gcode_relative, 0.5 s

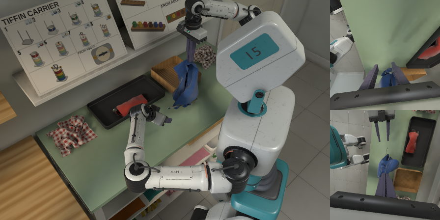R 403 -247 1126, -1 0 -100, 91 -40 -1, 2. L 443 -60 884, -12 -65 -75, 99 -16 -2, 50. Base. Camera 51 764 1942, 29 -61 -74, -90 -43 0

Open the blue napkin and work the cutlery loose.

T1 G91 G1 X0.0 Y0.0 Z0.0 A0.0 B0.0 C0.0 S0.0
T2 G91 G1 X7.4 Y-47.8 Z10.8 A-1.0 B-3.0 C-10.9 S43.1
